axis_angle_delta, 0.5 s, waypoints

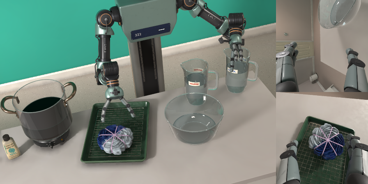R 607 -304 158, 64 -8 -77, 2 -99 12, 126, tips 0 -75 146, 12 74 146, -12 74 147. L 595 297 298, 75 -33 -57, -59 6 -81, 126, tips 0 75 145, 12 -74 147, -12 -74 147. Camera 2025 -397 1414, -78 11 -62, 23 97 -11

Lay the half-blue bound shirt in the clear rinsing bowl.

right position: 0.5 -3.1 -3.7; rotation: 0.31 0.27 -0.91 12.5; thumb: 0.0 0.0 -0.1; middle: 0.0 -0.1 0.0
left position: 0.0 0.0 -0.1
